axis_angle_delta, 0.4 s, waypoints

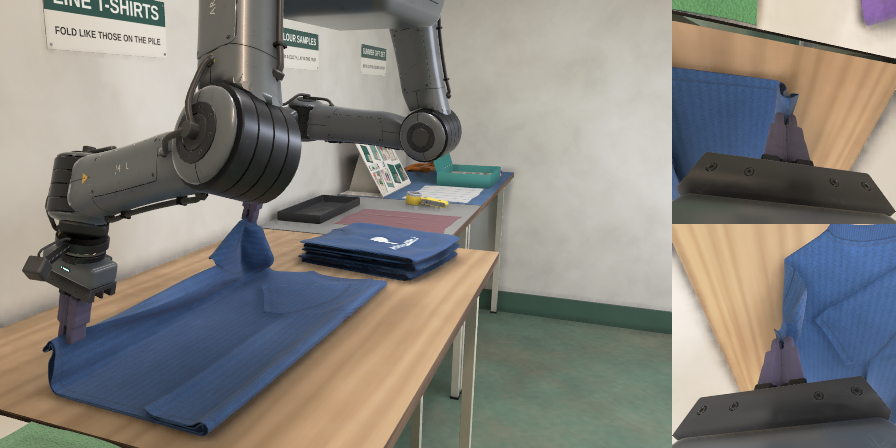R 346 -233 163, 26 2 -97, -96 -8 -26, 4. L 332 262 81, 24 1 -97, 97 0 24, 4. Base. Camera -364 853 423, 41 -89 -21, -91 -42 0

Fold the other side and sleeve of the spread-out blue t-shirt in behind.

right position: -4.2 0.1 -0.5; rotation: 0.04 -0.61 -0.79 7.8; gripper: 0.3
left position: -1.9 -0.1 -0.2; rotation: -0.10 -1.00 0.00 4.7; gripper: 0.2
base: 0.0 0.0 0.0
